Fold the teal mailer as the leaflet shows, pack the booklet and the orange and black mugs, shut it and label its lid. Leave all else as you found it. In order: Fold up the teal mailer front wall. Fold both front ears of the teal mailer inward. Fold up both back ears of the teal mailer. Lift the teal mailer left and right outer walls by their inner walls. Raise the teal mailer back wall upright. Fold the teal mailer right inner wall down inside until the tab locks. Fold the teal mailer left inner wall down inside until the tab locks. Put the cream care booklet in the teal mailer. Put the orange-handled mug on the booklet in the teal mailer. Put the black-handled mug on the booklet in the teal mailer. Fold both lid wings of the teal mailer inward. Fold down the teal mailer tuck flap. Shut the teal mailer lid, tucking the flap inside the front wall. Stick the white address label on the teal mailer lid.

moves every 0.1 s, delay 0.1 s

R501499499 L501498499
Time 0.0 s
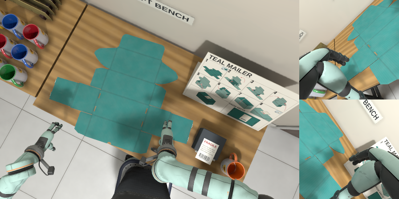C584 R512717237500600500520500598081t513490603i518589604m503590605e575651188 L401723233500600500480500402081t513510603i518411604m503411605e352699155

B501503499
B502512497
L499499499 B505524495
B507536492
B509546490
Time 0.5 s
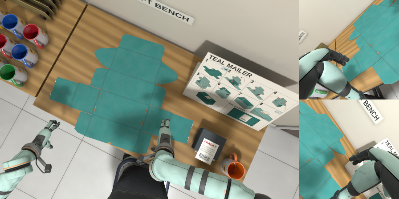C584 R508717239499600500521500598081t513490603i518589604m503590605e570651190 L397722236499600500479500402081t513510603i518411604m503411605e347699158

B511553489
R498498499 B512558487
B512561486
B513562486
B513560487
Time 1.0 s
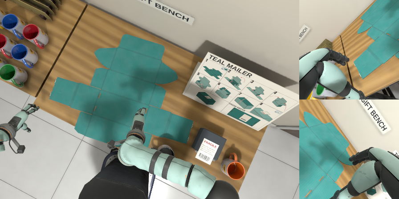C584 R483717251500600500526500597081t513490603i518589604m503590605e546651198 L373723254500600500474500403081t513510603i518411604m503411605e322699176

B511556488
B509550489
B508541491
B506530494
B504518496
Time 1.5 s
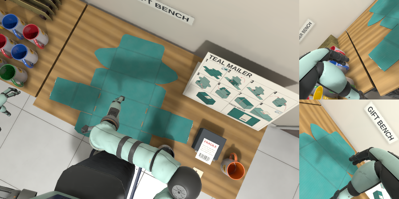C584 R463717262501600500529500596081t513490603i518589604m503590605e523651206 L352723269501600500470500405081t513510603i518411604m503411605e297699195

hold
hold
hold
hold
hold
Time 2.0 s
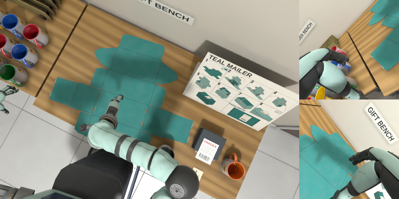C584 R462717262500600500530500595081t513490603i518589604m503590605e519651208 L352722270500600500470500405081t513510603i518411604m503411605e294699198

hold
hold
hold
hold
Lm500501500
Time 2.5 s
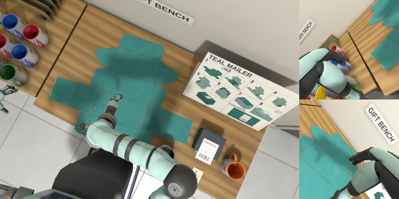C584 R461717263500600500530500595081t513490603i518589604m503590605e519651208 L351723271500600500470500405081t513510603i518411604m503411605e294699198

Li498500500m500516499
Li497500500m500537488
Li496500500m501548468
Lm502538463
Li498500500m502518471
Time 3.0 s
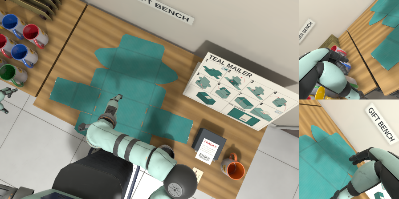C584 R461717263500600500530500595081t513490603i518589604m503590605e519651208 L351723271500600500470500405066t513510603i515411604m504453587e294699198

hold
Lm500502494
Lm500500496
Rm500499500
Ri498500500m500484499
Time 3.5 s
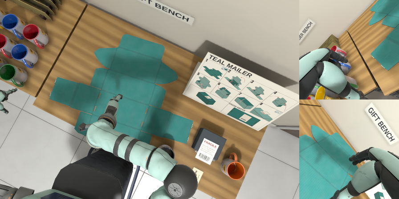C584 R461717263500600500530500595081t513490603i518589604m503590605e519651208 L351723271500600500470500405061t513511603i513411604m505464564e294699198

Ri496500500m500463488
Ri496500500m501452468
Ri497500500m502462463
Rm502482471
hold
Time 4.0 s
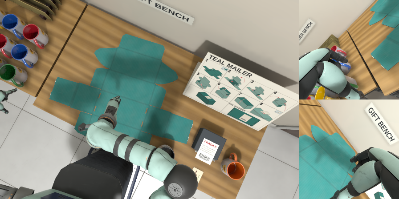C584 R461717263500600500530500595062t513490603i514589604m505539574e519651208 L351723271500600500470500405061t513511603i513411604m505463563e294699198

Rm500498494
Rm500500496
R499499498500500501500
R495502496499501503500
R489506492496502508500m500500499e498503503
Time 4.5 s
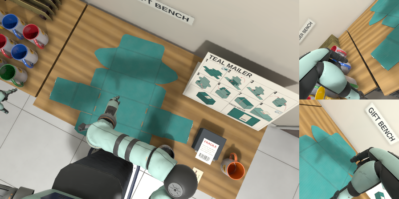C584 R461718262499600499530501595061t513489603i513589604m505537563e519651208 L351723271500600500470500405061t513511603i513411604m505463563e294699198

R481510488494503514500e498503503
R472513483491505520500e498505504
R464515477487508525500e498509506
R457513472483512530500e499512507
R451509467478516534500e497514508
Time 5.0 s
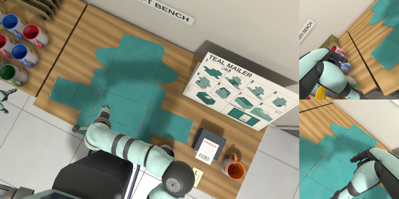C584 R445725253464592484535529589061t513489603i513589604m505537562e518653210 L351723271500600500470500405061t513511603i513411604m505463563e294699198

R446504463472521537500e497516510
R444496462466526540500e498518509
R444486464459532541500e496518509
R447478470451536540500e495521510
R453473479445539539500e497522509
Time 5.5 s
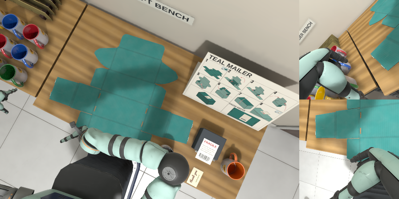C584 R413721234407529480522592531061t513489603i513589604m505537562e515661215 L351723271500600500470500405061t513511603i513411604m505463563e294699198

R461470490439542537500e496525509
R471472501434543535500
R481481510430543533500
R490490518428542531500
R499502522428542529500e496532506
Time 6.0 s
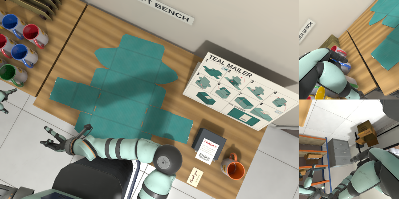C584 R396708237420489559446554436061t513489603i513589604m505537562e512671220 L351723271500600500470500405061t513511603i513411604m505463563e294699198

R507515521430542528500e495528505
R513525516434542526500e494526504
R517532509438541523500e493525504
R520537502444540519500e493523503
R522539496451539516500e493521502
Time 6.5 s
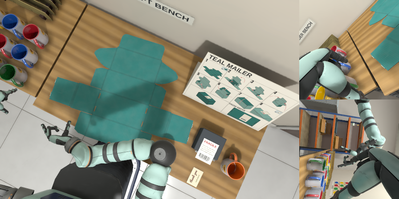C584 R403722247471560575409458498061t513489603i513589604m505537562e509685222 L351723271500600500470500405061t513511603i513411604m505463563e294699198

R522536490459537512500e493517502
R522532485465534509500e493517501
R521528483471530506500e494515500
R518523483476526503500e494513500
R516518484482522501500e494511500
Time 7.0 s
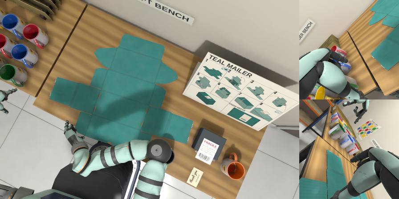C584 R415742239490595531443469576061t513489603i513589604m505537562e506696223 L351723271500600500470500405061t513511603i513411604m505463563e294699198

R513513486487517500500e495508500
R510509488490513500500e496506501
R507505492494508500500
R504501496497504500500
R501499498
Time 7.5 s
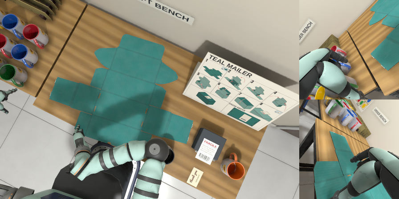C584 R420748233495599513464486592061t513489603i513589604m505537562e504700223 L351723271500600500470500405061t513511603i513411604m505463563e294699198

hold
hold
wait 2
R501498498
R501497498
hold
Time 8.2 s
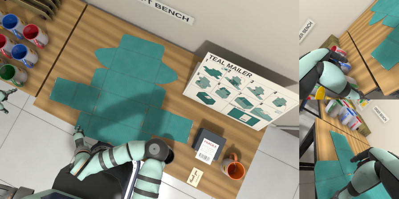C584 R420748233495599513465486593061t513489603i513589604m505537562e503700223 L351723271500600500470500405061t513511603i513411604m505463563e294699198

hold
R501509498t500502500i500499500 L512503502500503500500
R501521498t500507501i499493501 L526509505500506500500
R501531499t500510499i499489496 L537513508500509500500
R501536500t500512494i500485489e500516496 L544515510501512500500e511481534
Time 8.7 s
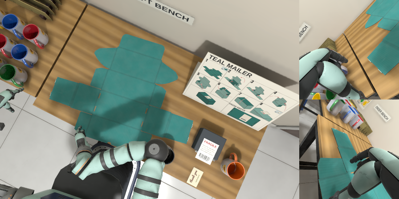C584 R420754232495599513465486593055t513493604i513585605m505537562e504704222 L358726273500600499464499407061t513511603i513411604m505463563e295696202

R502532499501500500500t500514487i500487487e499519494 L547517510501512500500e515487539
R501524498t500511488i501490490 L546517510500512499500e519507541
R501513498t500509491i500497495 L545519510500512499500e522532539
R500503499500500500500t499502497i500497499 L545522509501511499500e527544536
Ri500499500 L541528508501510500500e528546529
